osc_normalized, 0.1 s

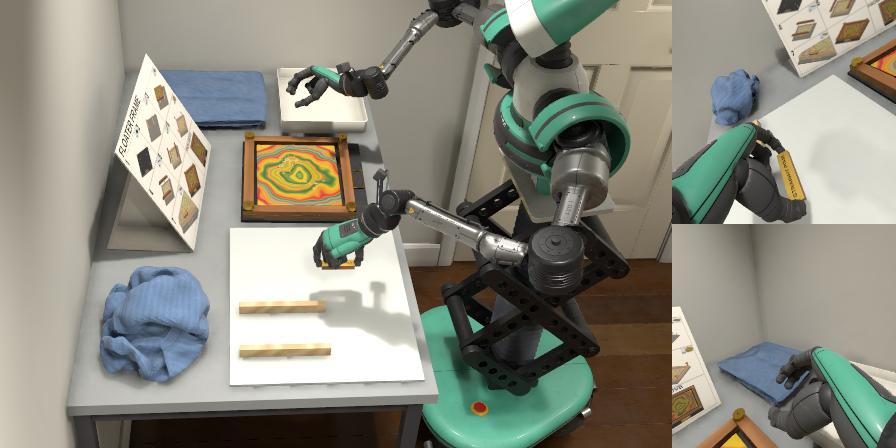R 551 -365 147, 74 0 -67, 28 -91 30, 31, tips 15 24 124, 24 70 125, 6 70 125, -10 40 66, -21 39 59. L 517 202 86, -2 -15 -99, -100 2 1, 45, tips 15 -4 125, 15 -84 125, 6 -45 63, -10 -42 56, -22 -42 51. Base. Camera 779 1547 1300, -14 -76 -63, -99 13 7

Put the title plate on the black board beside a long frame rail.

[0.000, 0.000, 0.000, 0.000, 0.000, 0.000, 0.34, 0.000, 0.000, 0.000, 0.000, 0.000, 0.000, 0.000, 0.000, 0.000, 0.000, 0.000, 0.000, 0.000, 0.000, 0.000, 0.000, 0.000, 0.000, 0.000, 0.000, 0.000, 0.38, 0.000, 0.000, 0.000, 0.000, 0.000, 0.000, 0.000, 0.000, 0.000, 0.000, 0.000, 0.000, 0.000, 0.000, 0.000, 0.008, -0.007, 0.001]
